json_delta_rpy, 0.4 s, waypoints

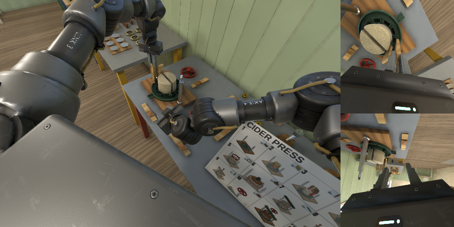R 414 223 177, 46 66 -59, -89 35 -30, 46. L 658 433 196, -1 0 -100, -15 99 0, 11. Base. Camera 114 34 683, 50 27 -82, 47 -88 0

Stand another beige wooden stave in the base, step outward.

{"right": {"position": {"x": 0.1, "y": 0.0, "z": -0.2}}, "left": {"position": {"x": 5.6, "y": -14.4, "z": -15.3}, "rotation": {"roll": 0.0, "pitch": 0.0, "yaw": -0.8}, "grip": 0.00}}
